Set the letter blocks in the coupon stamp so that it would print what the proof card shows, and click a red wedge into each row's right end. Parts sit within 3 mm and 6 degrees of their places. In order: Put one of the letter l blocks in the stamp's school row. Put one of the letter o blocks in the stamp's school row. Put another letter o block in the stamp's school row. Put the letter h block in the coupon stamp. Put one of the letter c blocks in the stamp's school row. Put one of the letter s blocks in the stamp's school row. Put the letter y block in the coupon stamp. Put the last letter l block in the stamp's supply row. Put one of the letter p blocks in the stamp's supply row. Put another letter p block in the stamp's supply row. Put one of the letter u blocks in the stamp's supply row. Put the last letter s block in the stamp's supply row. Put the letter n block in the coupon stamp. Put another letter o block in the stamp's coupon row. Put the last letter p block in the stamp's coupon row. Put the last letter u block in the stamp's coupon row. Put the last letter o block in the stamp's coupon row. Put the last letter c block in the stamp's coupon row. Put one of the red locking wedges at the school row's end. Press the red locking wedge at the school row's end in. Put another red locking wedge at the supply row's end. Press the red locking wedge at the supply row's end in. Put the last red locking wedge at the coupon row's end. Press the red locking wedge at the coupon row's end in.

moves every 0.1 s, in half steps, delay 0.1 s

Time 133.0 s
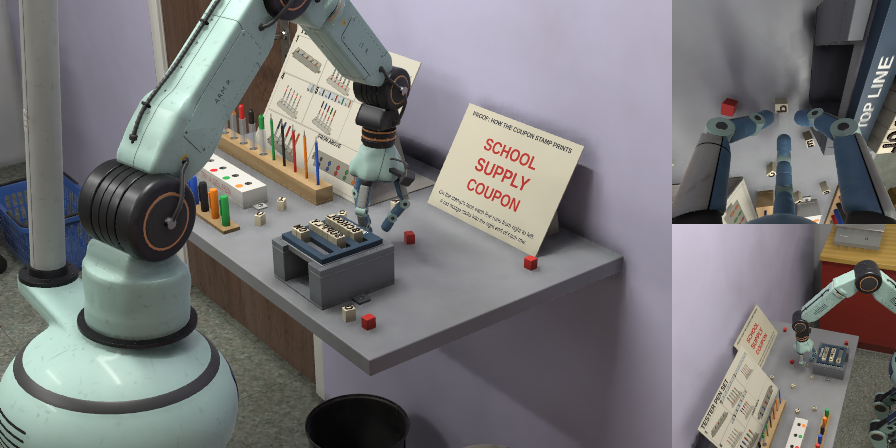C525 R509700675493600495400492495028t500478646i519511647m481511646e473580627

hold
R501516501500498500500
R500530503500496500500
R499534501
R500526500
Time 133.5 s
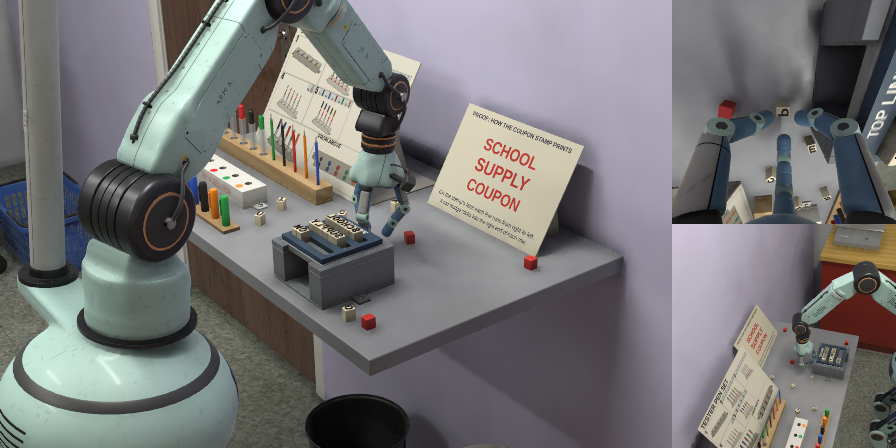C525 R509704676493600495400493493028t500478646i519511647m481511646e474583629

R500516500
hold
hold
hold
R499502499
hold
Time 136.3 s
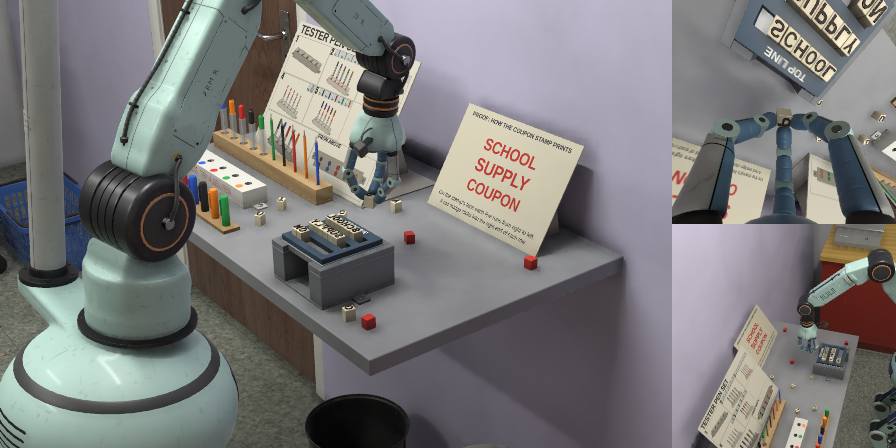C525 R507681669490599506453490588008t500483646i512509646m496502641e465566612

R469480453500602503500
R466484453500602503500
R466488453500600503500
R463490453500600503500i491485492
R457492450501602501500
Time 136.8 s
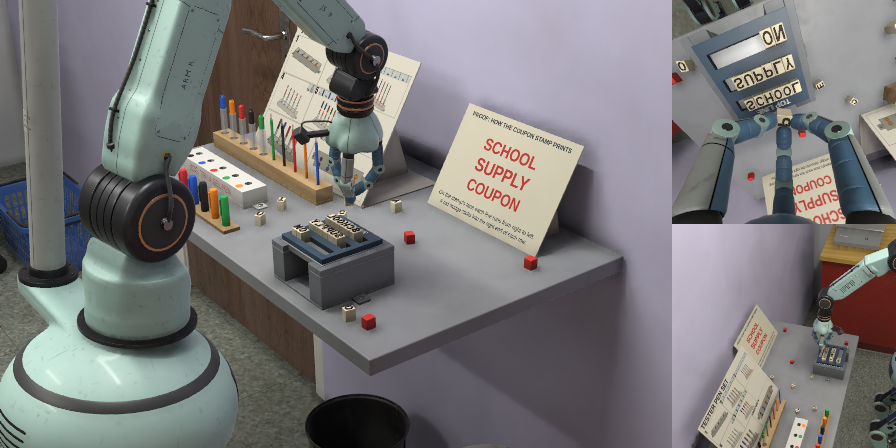C525 R498676656497599513545489589008t500483646i512509646m496502640e453557599

R453496451503600500500
R447506453501598501500
R444520462501588501500
R453530475500568500500
R471536491500540500500
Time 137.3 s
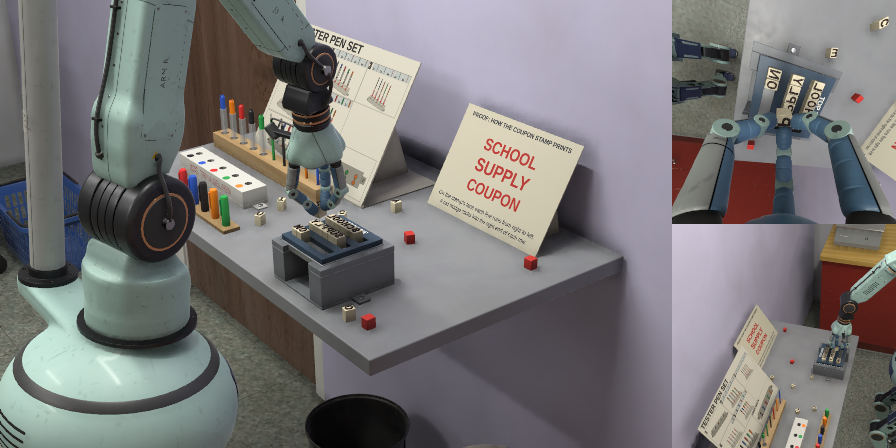C525 R485678644509599513597488522008t500483646i513509646m496502640e442553590

R487530501501518501500
R496514501i491484492m502499499
R499502499500502500500
hold
hold
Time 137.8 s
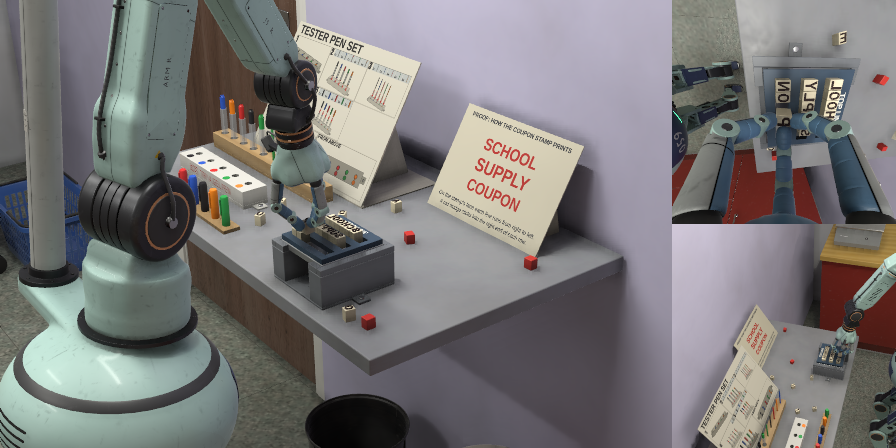C525 R482683644511599512599488509008t500483646i513508646m496502640e444553592

hold
hold
R500504503503496497500
R500510503506490495500
R499512501506488495500i492484492m501499500
R499510501506490495500
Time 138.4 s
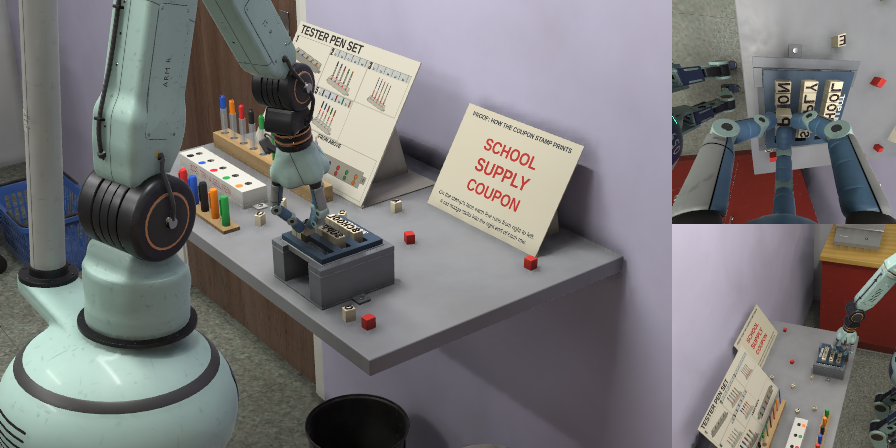C525 R482684644512598515598486513008t500483646i513508646m496502640e444554592

R499510501506494497500
R499510501
R497508500
R496506498
R497506500497500503500i489486492
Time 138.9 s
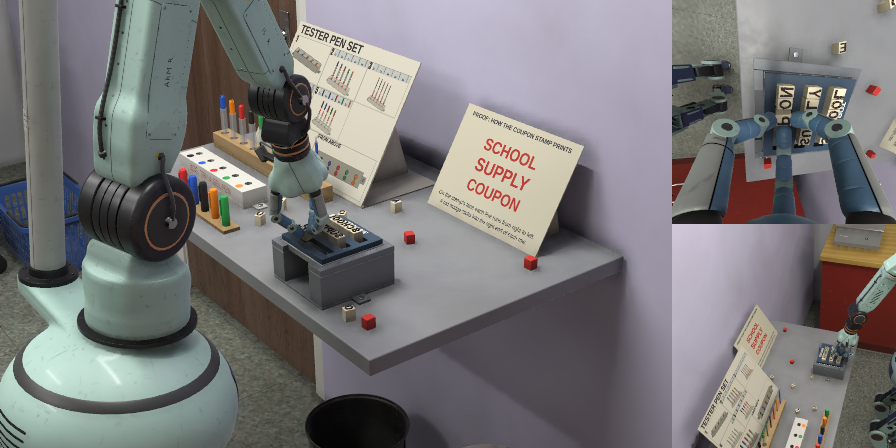C525 R482687645513597518597484516009t500483646i514507646m497502640e445554593

R500506503495500507500
R500510506494500508500
R500512506494500508500
R501510504
R500504503t500513494i491484492
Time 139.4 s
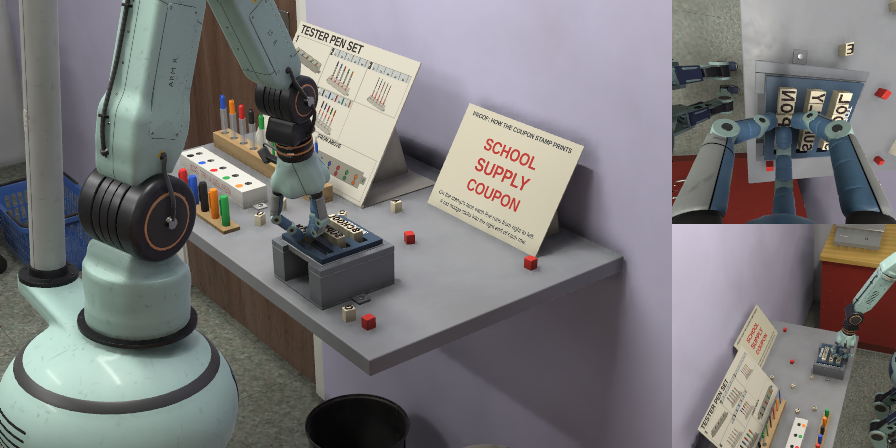C525 R482688645508599514598490516008t500484645i513509646m496502641e448555597

Rt500512495
hold
R500500500499498501500t500510495i490488493
Rt500505498i496494498
R499502501500500500500t500499500i501500500m499500500
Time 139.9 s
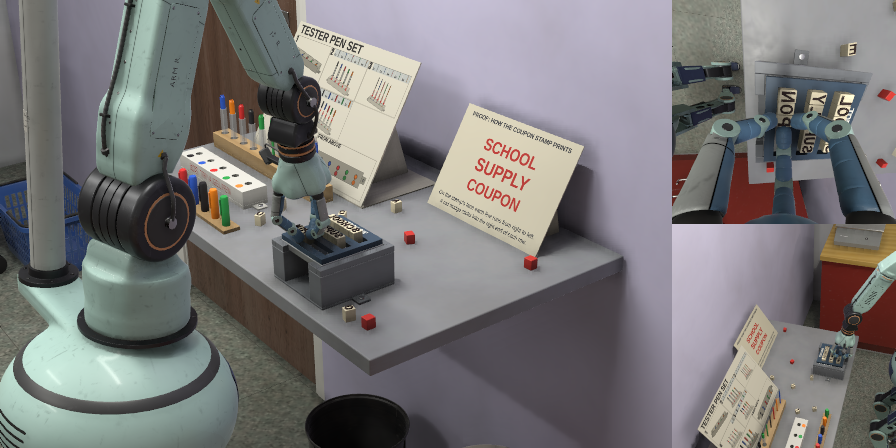C525 R482689646507599514598491517008t500484646i513509646m496502641e448555597

Rt500497500i503501500m498501500
Rt500496500i504501500m497502500
hold
R500500500
Rt500497501
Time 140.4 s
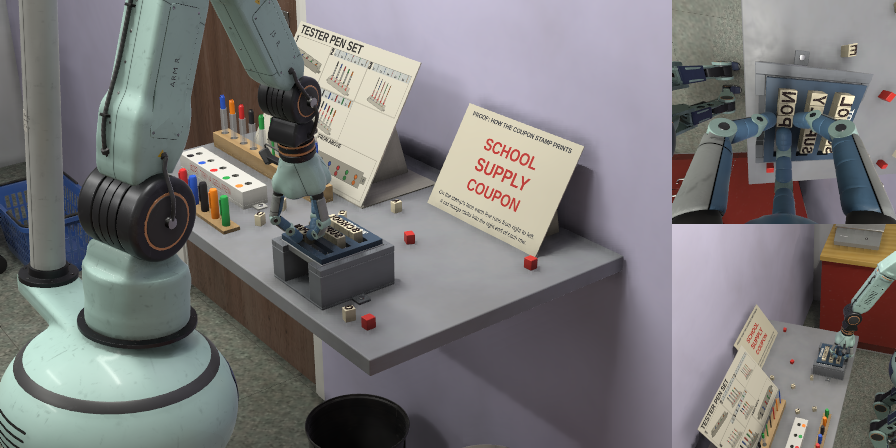C525 R481689646507599514598491517015t500481645i517511646m493504641e448555597

Rm499500500
R500482500
R501458501500498500500
R488452532499494501500t500501500m495503502
R472466574496490501500t500500501i501500500m492505504
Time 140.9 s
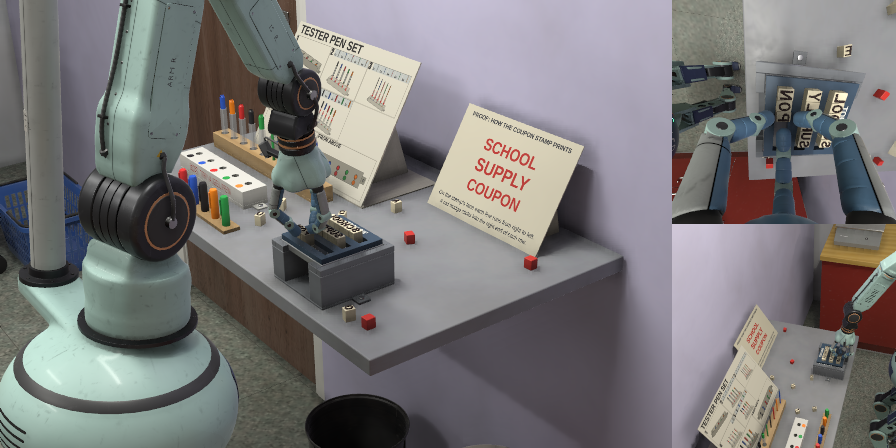C525 R481683646507599514598491518018t500479646i517511646m492504641e444554593

R462482604494486503500i502500500m491506504
R458492615494484503500m493504503
R456498615493482504500t500499500m496503502
R454500616493480504500
R454504616494480503500m498501501
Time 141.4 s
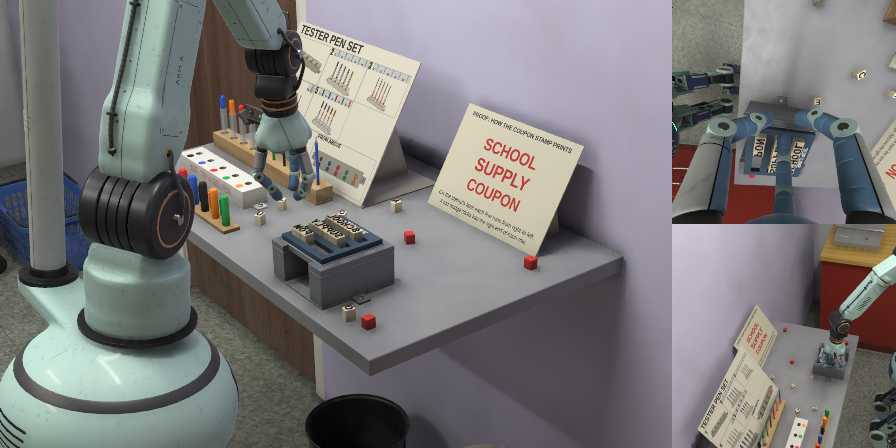C525 R471679675503600508594494532027t500478647i519511646m482510646e447560611

R456508615494480503500
R457520611494482503500
R459536607496484504500
R469560579497484503500
R485580540499488501500
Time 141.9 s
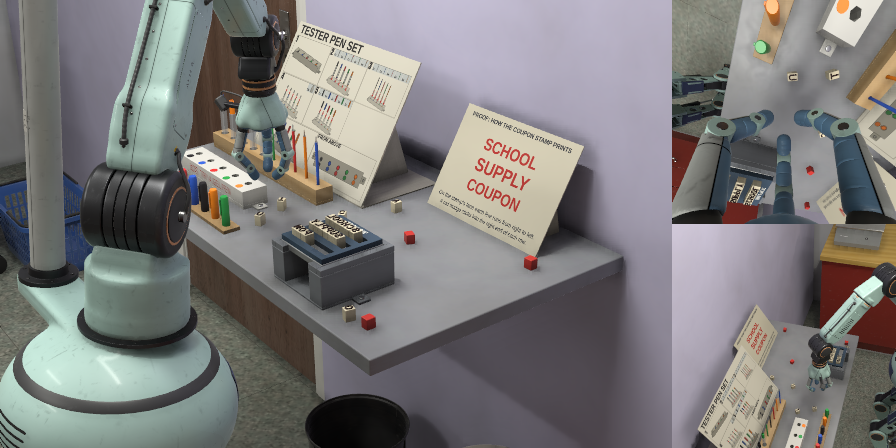C525 R459685705500600501588499548028t500478647i519511646m481511646e447574635

R497576511499492501500
R501558501
R501534499
hold
hold
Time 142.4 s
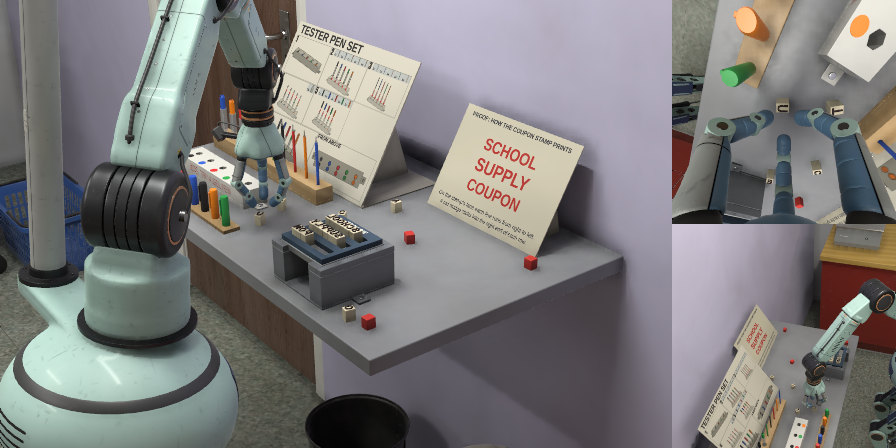C525 R458700707500600500585500553028t500478647i519511646m481511646e448581642

hold
R499516499
R500530497
R500532497
R500526500
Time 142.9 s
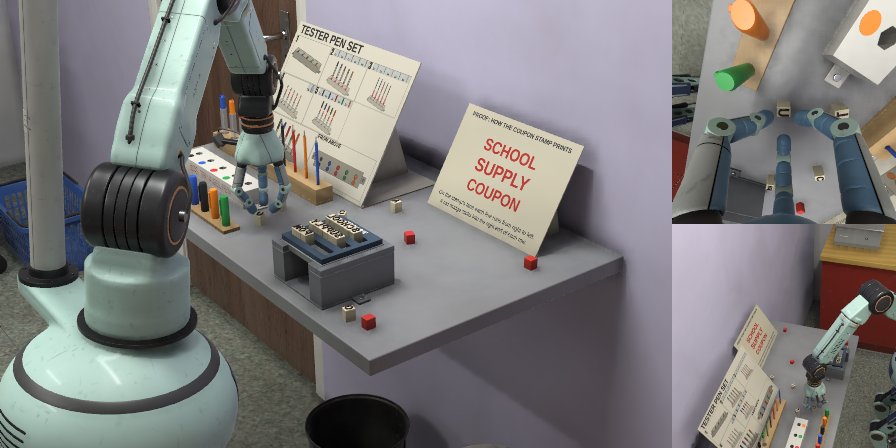C525 R458704707500600500585500553028t500478647i519511646m481511646e449583644

R499516499
R500506500
hold
hold
Rt500505500i496498500m504498500
hold
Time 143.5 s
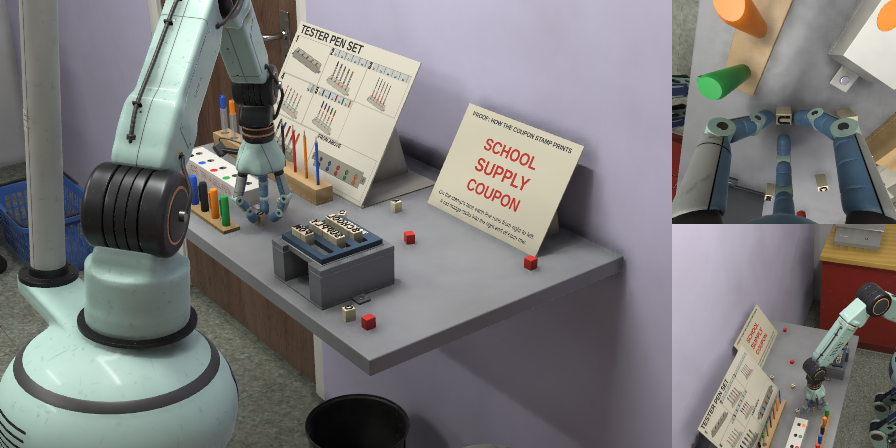C525 R458707707500600500585500553027t500479647i518511646m481511646e449584645

Rt500505500m504498500
Rt500504500i496498500m504498500
Rt500503498i497497498m503498498
Rt500508496i491493495m509495495
Rt500512494i485490491m513492492
